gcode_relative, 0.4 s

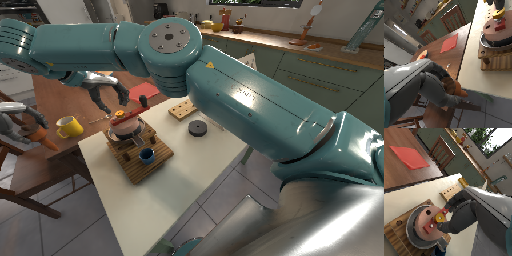R 616 -46 231, -1 0 -100, 41 -91 0, 40, tips 15 19 124, 21 73 125, 4 74 125. L 681 197 194, 0 0 -100, -82 57 0, 46, tips 15 -14 124, 22 -74 125, 4 -76 125. Base. Camera 162 -47 494, 57 -41 -71, -59 -81 0

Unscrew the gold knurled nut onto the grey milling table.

T1 G91 G1 X1.5 Y-0.2 Z-10.8 A0.0 B-0.3 C0.0 S38.6
T1 M100 (thumb) 0.0 1.4 0.0
T1 M100 (index) -0.5 -1.2 -0.1
T1 M100 (middle) 0.0 -1.4 -0.6
T2 G91 G1 X0.0 Y0.0 Z0.0 A0.0 B0.0 C0.0 S30.9
